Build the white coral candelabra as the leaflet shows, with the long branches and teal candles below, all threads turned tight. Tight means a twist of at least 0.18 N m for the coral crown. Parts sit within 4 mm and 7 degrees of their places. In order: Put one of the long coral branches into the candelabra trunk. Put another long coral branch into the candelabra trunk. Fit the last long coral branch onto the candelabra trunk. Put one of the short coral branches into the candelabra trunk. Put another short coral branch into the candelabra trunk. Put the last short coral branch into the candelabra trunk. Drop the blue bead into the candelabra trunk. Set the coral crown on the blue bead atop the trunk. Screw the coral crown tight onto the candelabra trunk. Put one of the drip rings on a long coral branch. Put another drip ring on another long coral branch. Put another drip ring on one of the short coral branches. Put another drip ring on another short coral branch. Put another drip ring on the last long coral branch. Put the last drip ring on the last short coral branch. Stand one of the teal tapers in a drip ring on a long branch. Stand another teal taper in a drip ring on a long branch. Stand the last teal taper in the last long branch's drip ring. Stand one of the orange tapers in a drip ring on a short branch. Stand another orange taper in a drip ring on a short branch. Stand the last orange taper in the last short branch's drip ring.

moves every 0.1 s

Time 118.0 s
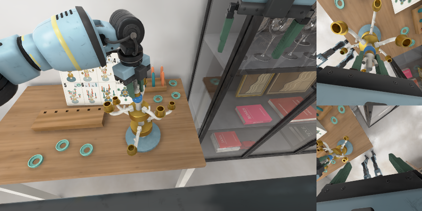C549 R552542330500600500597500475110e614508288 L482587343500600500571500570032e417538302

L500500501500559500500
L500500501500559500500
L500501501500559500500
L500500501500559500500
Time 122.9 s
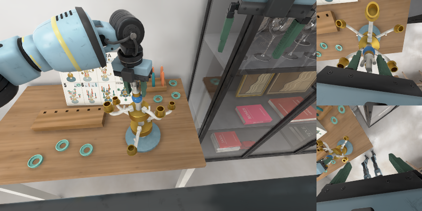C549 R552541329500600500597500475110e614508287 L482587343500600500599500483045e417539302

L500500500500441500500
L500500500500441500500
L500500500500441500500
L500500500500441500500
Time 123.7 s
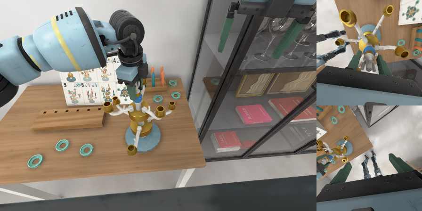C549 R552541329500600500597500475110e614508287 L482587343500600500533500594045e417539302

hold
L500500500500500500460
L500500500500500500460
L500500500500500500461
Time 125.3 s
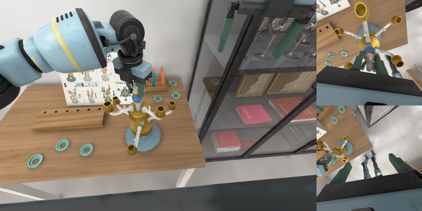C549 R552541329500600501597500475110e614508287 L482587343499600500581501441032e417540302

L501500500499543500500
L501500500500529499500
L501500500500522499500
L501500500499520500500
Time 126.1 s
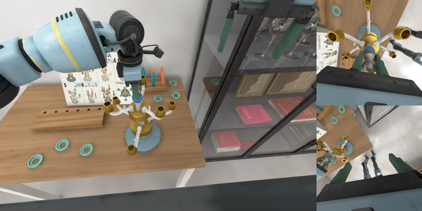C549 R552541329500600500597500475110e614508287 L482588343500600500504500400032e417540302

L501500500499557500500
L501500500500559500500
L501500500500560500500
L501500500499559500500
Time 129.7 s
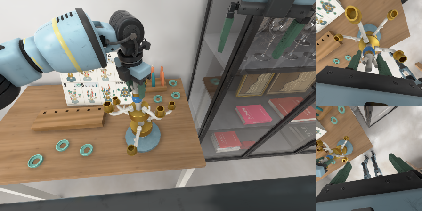C549 R552541330500600500597500475110e614508287 L482588343500600500582500443045e417540302

L500500500500441501500e500496500
L500500500501441500500
L500500500501440500500
L500499500500440500500
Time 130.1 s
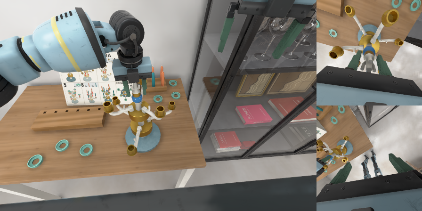C549 R552541329500600500597500475110e614508287 L482587343500600501597500526045e417539301

L500500500500441500500
L500500500500441500500
L500500500500445500500
L500500500500465500500
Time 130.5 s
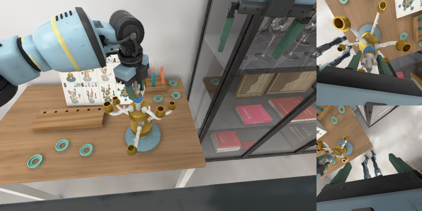C549 R552541329500600500597500475110e614508287 L482587343500600500544500590045e417539301

hold
L500500500500498500500
hold
hold
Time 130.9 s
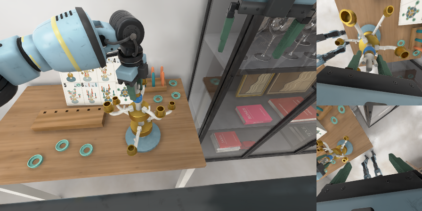C549 R552541329500600500597500475110e614508287 L482587343500600501533500594045e417539301

L500500500499500500460
L500500500499500500460
L500500500500500500462
hold
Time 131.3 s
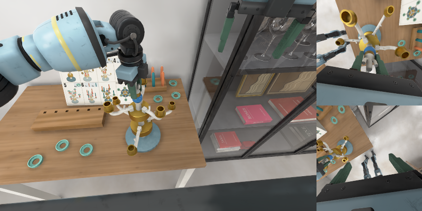C549 R552541329500600500597500475110e614508287 L482587343500600500533500594033e417539302

L500500500500504500500
L500500500500524500500
L500500500500544500500
L500500500500554500500
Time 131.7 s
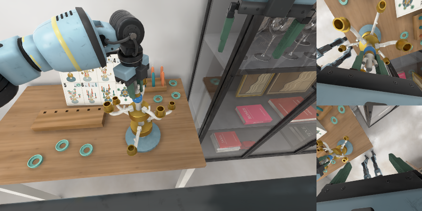C549 R552541329500600500597500475110e614508287 L482587343499600500562500579032e417539301

L501500500500556500500
L501500500500557500500
L501500500500557499500
L501500500500556499500
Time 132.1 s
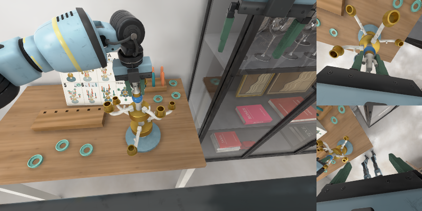C549 R552541329500600500597500475110e614508287 L482587343499600500600501507032e417539302

L501500500500556500500
L501500500500557500500
L501500500500557500500
L501500500499556500500
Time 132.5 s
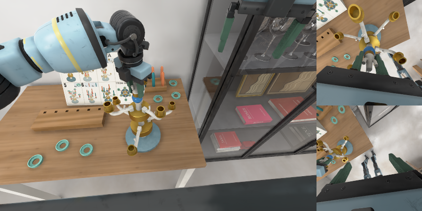C549 R552541329500600500597500475110e614508287 L482587343499600501572501431032e417540302

L501500500499556500500
L501500500499556499500e500498499
L501500500499557499500
L501500500499557500500
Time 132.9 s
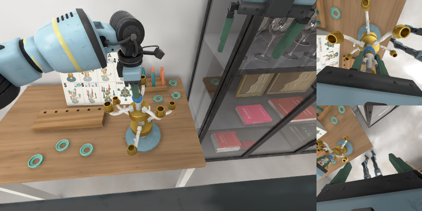C549 R552541330500600501597500475110e614508287 L482588343500600500497500400032e417540302

L501500500500556500500
L501500500499556500500
L501500500499555500500
L501500500500545500500
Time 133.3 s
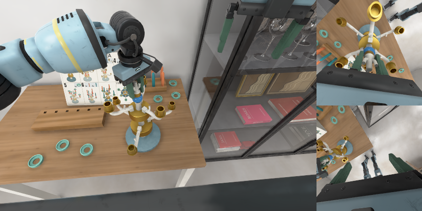C549 R552542330500600500597500475110e614509288 L482588343500600500425500434032e417540302

L501500500500533500500
L501500500500523500500
L501500500500518500500
L501500500500513500500
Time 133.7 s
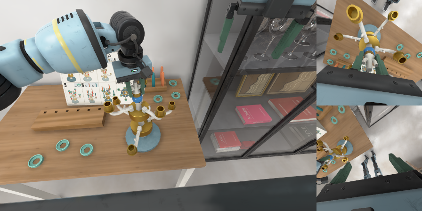C549 R552542330500600500597500475110e614509288 L482588343500600500405500467032e417541302

L501500500500508500500
L501500500500506500500
L501500500500506500500
L501500500500507500500
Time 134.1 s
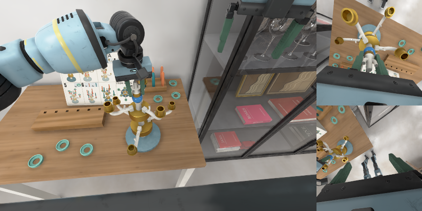C549 R552542330500600500597500475110e614509288 L482588343500600500402500478032e417541302

L501500500500506500500
L501500500500505500500
hold
L501500500500502500500
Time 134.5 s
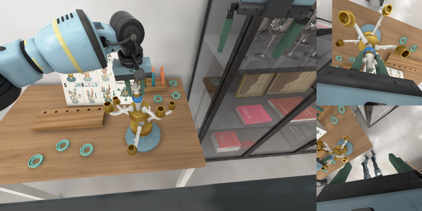C549 R552542330500600500597500475110e614509288 L482588343500600500401500485032e417541302

L501500500500502500500
L501500500500503500500
hold
L501500500499502500500
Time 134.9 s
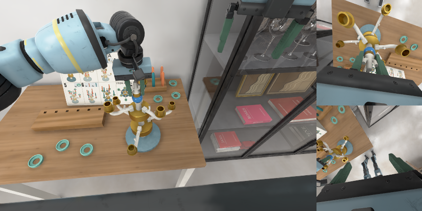C549 R552542330500600500597500475110e614509288 L482588343500600501401500488032e417541302

L500500500500500500500
hold
hold
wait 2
L500500500500502500500
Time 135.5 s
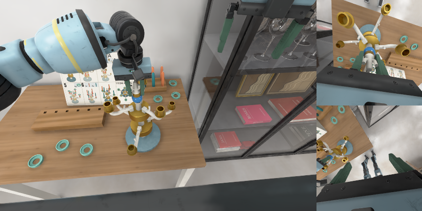C549 R552542330500600500597500475110e614509288 L482588343500600501401500489032e417541302

L500500500500505500500
L500500500500507500500
L500500500500507500500
hold
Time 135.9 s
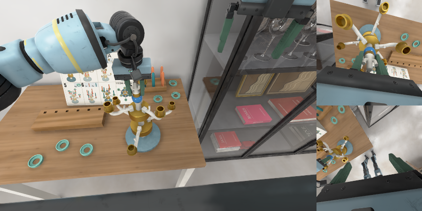C549 R552542330500600500597500475110e614509288 L482588343500600501400500497032e417541302

hold
L500500500500503500500
L500500500500504500500
L500500500500505500500
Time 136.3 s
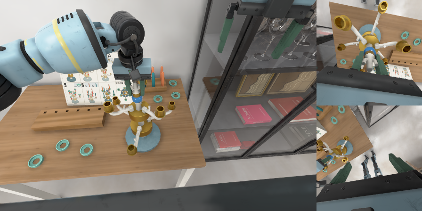C549 R552542330500600500597500475110e614509288 L482588343500600501400500500032e417541302

L500500500500505500500
hold
hold
L499500500500503500500
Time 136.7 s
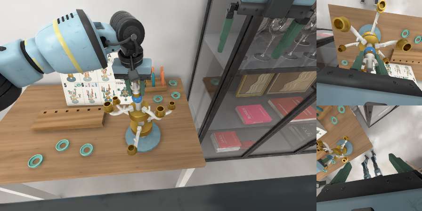C549 R552542330500600500597500475110e614509288 L482588343500600501400500504032e417541302

L499500500500505500500
L499500500500506500500
L499500500500505500500
hold
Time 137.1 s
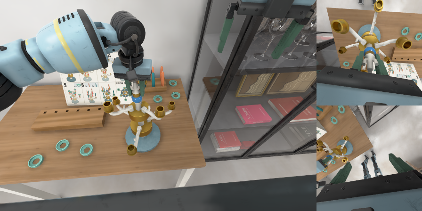C549 R552542330500600500597500475110e613509288 L482588343499600500401499511032e417541302

L499500500500502499500
hold
hold
L499500500500503499500
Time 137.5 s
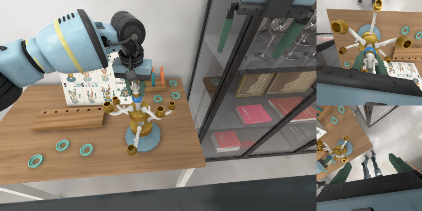C549 R552542330500600500597500475110e613509287 L482588343499600500401499513032e417541302

L499500500500505499500
L499500500501507499500
L499500500501507499500
L499500500500505498500
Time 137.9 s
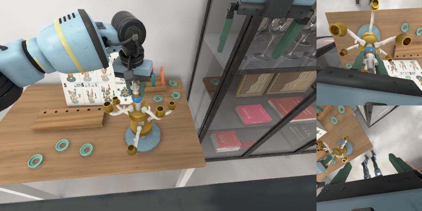C549 R552542330500600500597500475110e613509288 L482588343498600500402498521031e418540302

L499500500500503498500
L499500500501503498500
L499500500501503498500
L499500501500503498500
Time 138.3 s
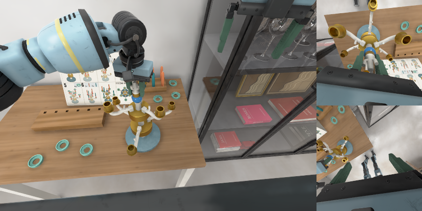C549 R552542330500600500597500475110e613509287 L482588343497600500403497525031e418540302

L499500501500503497500
L499500501501504497500
L499500501501506497500
hold
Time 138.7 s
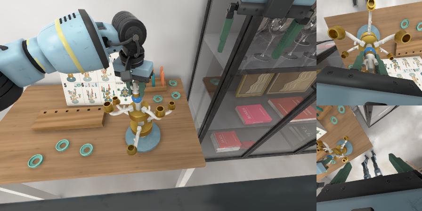C549 R552542330500600501597500475110e613509288 L482588343497600501405497530031e418540302

L499500500500499500500
hold
hold
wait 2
L500500500499502499500
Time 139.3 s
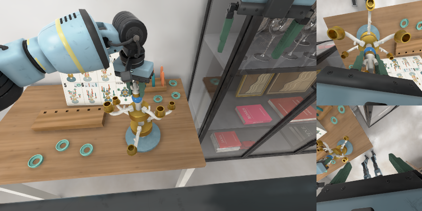C549 R552542330500600500597500475110e613509288 L482588343497600501405497530030e418540302

L500500500499505499500
L500500500500507499500
L500500500500507498500
hold
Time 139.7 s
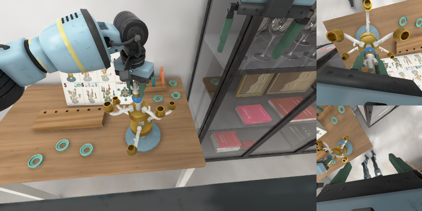C549 R552542330500600500597500475110e613509288 L482588343496600500407496536030e419540302

hold
hold
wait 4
L500500500500501498540
L500500500500501498540
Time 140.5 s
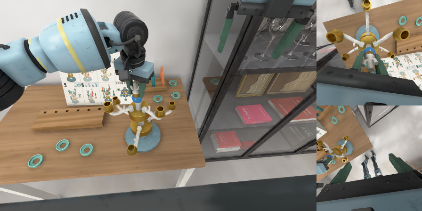C549 R552542330500600500597500475110e614509288 L482588343496600500407496537039e419540302

L500500500500501498535
hold
hold
hold
hold
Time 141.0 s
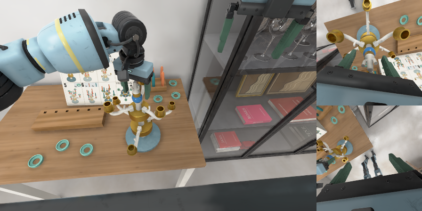C549 R552542330500600500597500475110e614509288 L482588343497600500408497538074e418540302

L500492500
L500482500
L500470501
L499463500
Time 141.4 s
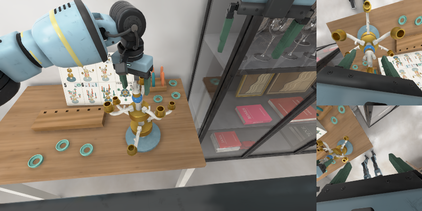C549 R552542330500600500597500475110e614509288 L482581343497600501408497538074e418537302

L499459500500500499500
L499460500e503475497
L500468500500500498500e501475496
L501478501500500496500e498483496
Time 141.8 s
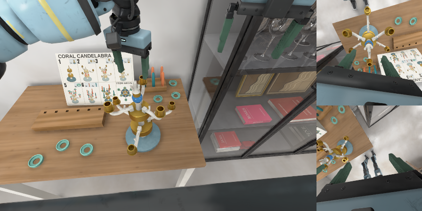C549 R552542330500600501597500475110e614509288 L482565343499600501408499538074e419527301

L500490501e497494498
Le499498499
hold
hold
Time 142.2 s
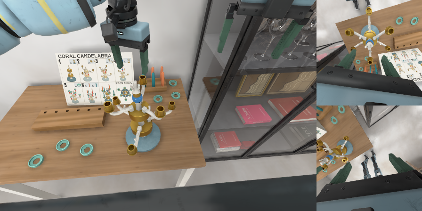C549 R552542330500600501597500475110e614509288 L482562343502600500408501538074e419525300

hold
B500501497
B501503490
B502505481
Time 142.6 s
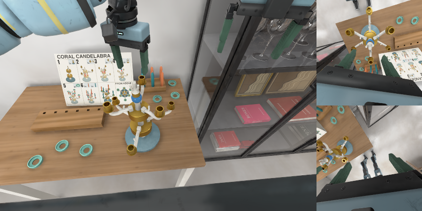C549 R552542330500600500597500475110e613509288 L482562343502600500408501538074e419525300

B503508473
B503510466
B504512458
B505514451
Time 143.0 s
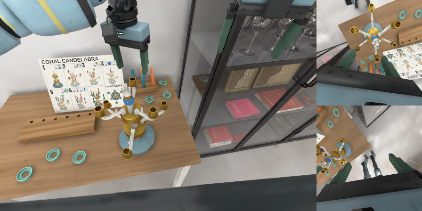C549 R552542330500600501597500475110e614509288 L482562343502600500408501538074e419525300

B506516445
B507517439
B507519433
B508520429
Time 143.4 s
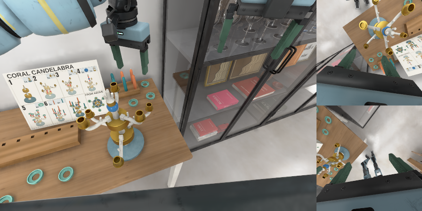C549 R552542330500600501597500475110e614509288 L482562343502600500408501538074e419525300

B508521425
L500500500 B509522422
B509523419
B509523417
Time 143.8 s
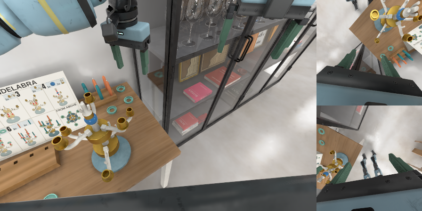C549 R552542330500600501597500475110e614509288 L482562343502600500408501538074e419525300

B509523415
B510524415
B510524417
B509523419
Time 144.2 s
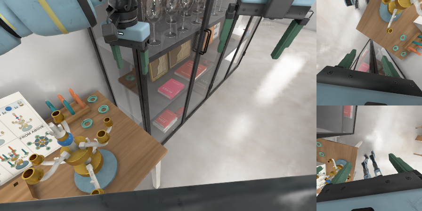C549 R552542330500600501597500475110e614509288 L482562343502600500408501538074e419525301

B509522420
B509522422
B508521426
B507519431
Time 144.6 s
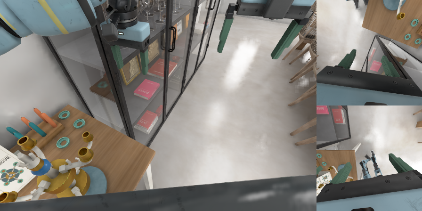C549 R552542330500600501597500475110e614509288 L482562343502600500408501538074e419525300

B507518436
B506517441
B506515447
B505513454
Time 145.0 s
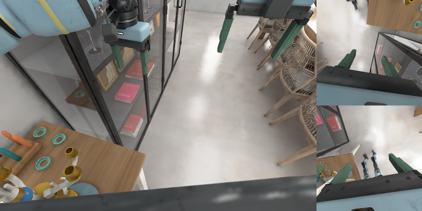C549 R552542330500600501597500475110e614509288 L482562343502600500408501538074e419525300

B504511461
B503509469
B502507476
B501504484
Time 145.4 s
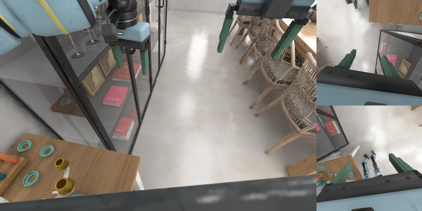C549 R552542330500600501597500475110e614509288 L482562343502600500408501538074e419525300

B501502493
hold
hold
hold
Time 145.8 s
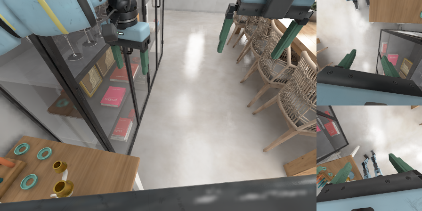C549 R552542330500600500597500475110e614509288 L482562343502600500408501538074e419525300

hold
L492505495500494500500
L481512489500486500500
L468520483501477500500
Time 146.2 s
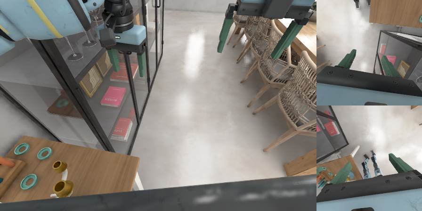C549 R552542330500600500597500475110e613509288 L478565341501600501404501529074e414527299

L459525477501470500500
L454530473501465500500
L451531472501463499500
L450532471501462499500
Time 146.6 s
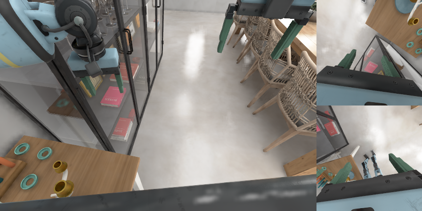C549 R552542330500600500597500475110e614509288 L459577331501600504402502481074e392533290

L450531471501462499500
L450532471501462499500e454513458
L449532472501463498500e458512454
L449531474501462498500
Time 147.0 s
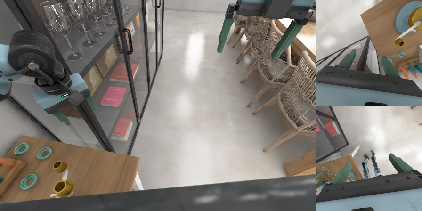C549 R552542330500600500597500475110e614509288 L437591319501600507427505431074e372539272

L448532477501462498500
L447533482502462498500
L447532486502462497500
L447532491502462497500
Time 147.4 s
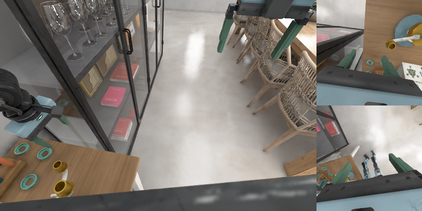C549 R552542330500600500597500475110e614509288 L415604311501600510476510403074e360545251

L445532495502462497500
L444532500502462497500
L444532504502462496500
L444532508502463496500
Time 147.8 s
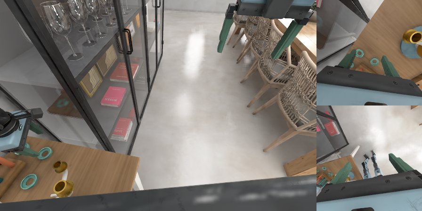C549 R552542330500600501597500475110e614509288 L391618311500599513533512406074e356548237

L443531512502463496500
L443531514503463496500
L444532514503463496500e502504508
L444532514503463495500
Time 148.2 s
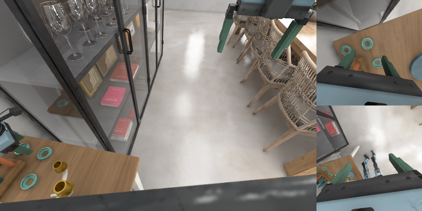C549 R552542330500600501597500475110e614509288 L367633317499599515578510438074e356550237

L444530516503463495500
L444532514503463495500
L447530515503465495500
L456528512503471496500
